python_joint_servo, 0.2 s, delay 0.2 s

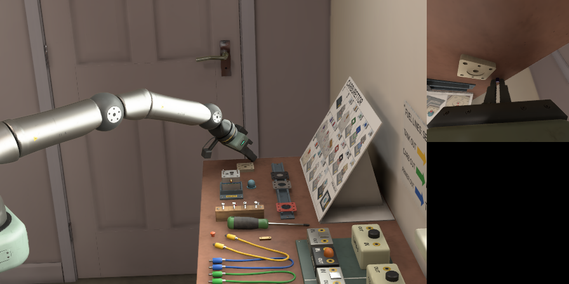R joints -8 82 -3 31 -6 26 13, 912 91 19, 67 0 -74, 0 100 0, 7. Torso joints 579. Base. Camera -308 -1557 845, 51 78 -35, 82 -56 -5
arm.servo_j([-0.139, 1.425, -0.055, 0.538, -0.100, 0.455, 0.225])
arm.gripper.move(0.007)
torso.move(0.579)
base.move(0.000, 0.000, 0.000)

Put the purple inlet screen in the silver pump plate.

arm.servo_j([-0.151, 1.324, -0.085, 0.690, -0.101, 0.409, 0.266])
arm.gripper.move(0.004)
